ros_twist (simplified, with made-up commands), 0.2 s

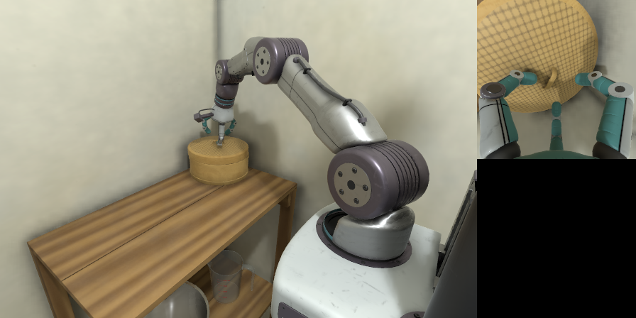R 576 -232 126, 33 -15 -93, 67 -66 34, 56, tips 0 -36 115, 30 17 115, -30 17 115. Camera 3 417 429, 55 -73 -41, -79 -61 2

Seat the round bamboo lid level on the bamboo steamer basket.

twist: {linear: {x: -0.019, y: 0.008, z: 0.152}, angular: {x: 0.00, y: 0.00, z: 0.00}}
gripper: {position: 0.057}
thumb: {thumb_x: 0.000, thumb_y: 0.008, thumb_z: -0.005}
index: {index_x: 0.000, index_y: 0.000, index_z: 0.000}
middle: {middle_x: 0.000, middle_y: 0.000, middle_z: 0.000}
